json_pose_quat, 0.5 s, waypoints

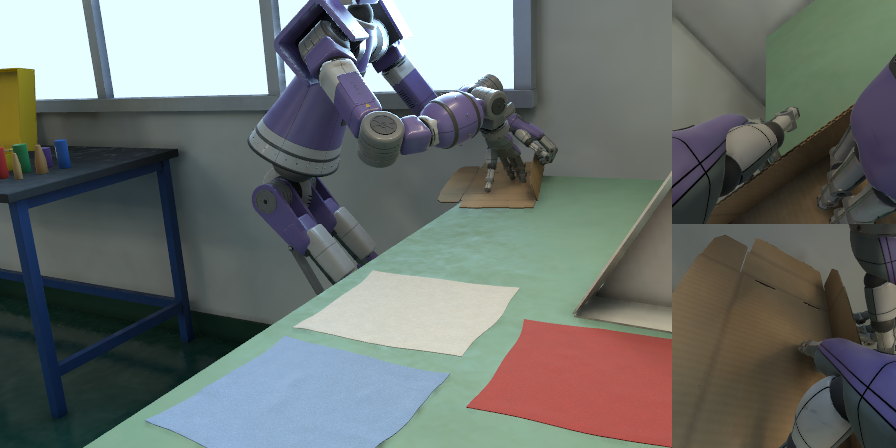R 450 -77 811, -4 -17 -98, 30 94 -18, 96, tips 15 -6 124, 25 140 101, 4 152 104, -9 133 107. L 504 48 834, 0 5 -100, -100 -8 0, 0, tips 65 -96 80, 23 -80 104, 5 -84 111, -13 -75 105. Base. Camera 755 -1840 1228, -37 89 -27, 93 37 -8
{"right": {"position": [0.450, -0.077, 0.811], "rotation": [0.007, -0.156, -0.984, 0.089], "gripper": 0.096, "thumb": [0.015, -0.006, 0.124], "index": [0.025, 0.140, 0.101], "middle": [0.004, 0.152, 0.104], "ring": [-0.009, 0.133, 0.107]}, "left": {"position": [0.504, 0.048, 0.834], "rotation": [0.017, -0.735, 0.677, 0.018], "gripper": 0.000, "thumb": [0.065, -0.096, 0.080], "index": [0.023, -0.080, 0.104], "middle": [0.005, -0.084, 0.111], "ring": [-0.013, -0.075, 0.105]}, "base": [0.000, 0.000, 0.000]}

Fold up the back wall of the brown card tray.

{"right": {"position": [0.448, -0.080, 0.802], "rotation": [0.020, -0.157, -0.981, 0.117], "thumb": [0.015, -0.007, 0.124], "index": [0.025, 0.140, 0.102], "middle": [0.004, 0.151, 0.104], "ring": [-0.012, 0.129, 0.110]}, "left": {"position": [0.529, 0.051, 0.829], "rotation": [0.016, -0.737, 0.675, 0.018], "middle": [0.005, -0.084, 0.112]}}
